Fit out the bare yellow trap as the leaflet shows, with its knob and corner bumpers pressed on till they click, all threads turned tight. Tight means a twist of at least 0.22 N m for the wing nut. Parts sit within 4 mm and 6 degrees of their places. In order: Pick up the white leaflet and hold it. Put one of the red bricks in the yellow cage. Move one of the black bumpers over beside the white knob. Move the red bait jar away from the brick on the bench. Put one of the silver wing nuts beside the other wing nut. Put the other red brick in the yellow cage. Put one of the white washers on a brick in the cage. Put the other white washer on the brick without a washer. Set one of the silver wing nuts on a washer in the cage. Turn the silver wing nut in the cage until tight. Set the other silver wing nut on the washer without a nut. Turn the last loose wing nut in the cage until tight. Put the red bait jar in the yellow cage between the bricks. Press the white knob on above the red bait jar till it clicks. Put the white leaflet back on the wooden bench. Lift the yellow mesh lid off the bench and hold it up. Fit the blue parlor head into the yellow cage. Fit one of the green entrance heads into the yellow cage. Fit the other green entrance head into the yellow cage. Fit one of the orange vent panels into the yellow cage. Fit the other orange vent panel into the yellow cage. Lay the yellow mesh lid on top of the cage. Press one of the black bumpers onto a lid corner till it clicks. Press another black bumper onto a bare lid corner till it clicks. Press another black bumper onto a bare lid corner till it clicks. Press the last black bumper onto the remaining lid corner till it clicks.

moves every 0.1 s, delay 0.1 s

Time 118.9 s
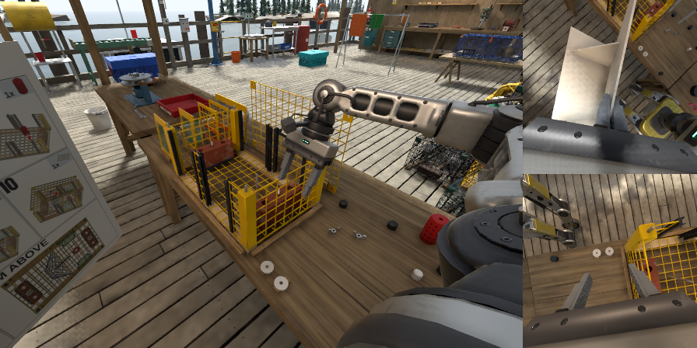C537 R518593354472594481431494573066e590538320 L423518269510594533596500472003e386507201 E460536

R495556474508492491500
R495558473508491491495
R494559472508492491500
R494558472508492492497
R495555474507492492500
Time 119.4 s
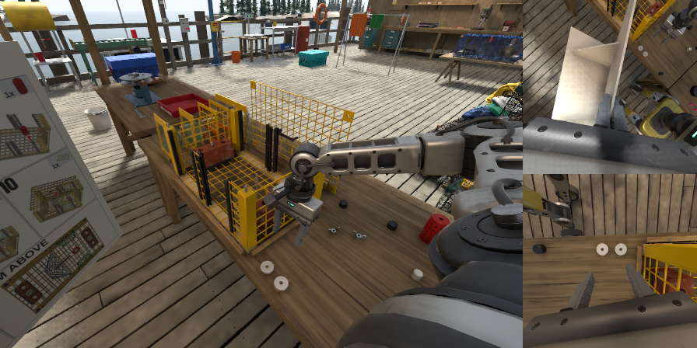C537 R515622341489599491421497562054e587544322 L423518269510594533596500472003e386507201 E460536

R496549477507493492500
R496538483505495494500
R497525489504496496500
R499513495
R500504498501500500497
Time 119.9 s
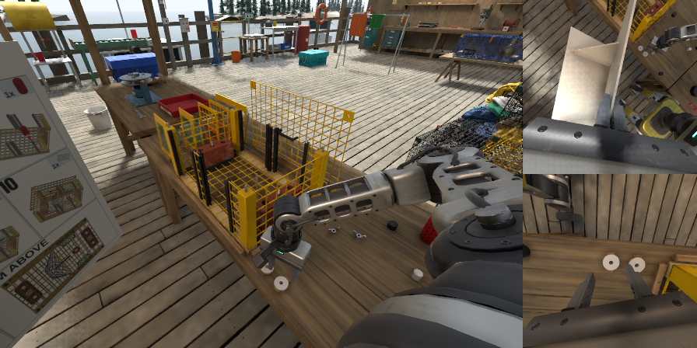C537 R513643331500600500415500553054e578557325 L423518269510594533596500472003e386507201 E460536

R501500500500500500497
hold
hold
hold
hold
R500511502e495502502
